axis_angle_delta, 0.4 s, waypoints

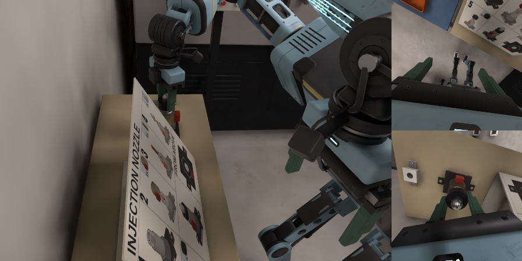R 453 -359 111, 0 0 -100, -22 98 0, 45. L 397 170 311, 0 0 -100, 0 -100 0, 110. Base. Camera 663 355 636, -30 -70 -64, -94 34 7

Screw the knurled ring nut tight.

right position: 0.0 0.1 0.0; rotation: -0.01 0.00 -1.00 53.4; gripper: 3.6
left position: 0.0 0.1 0.0
base: 0.0 0.0 0.0
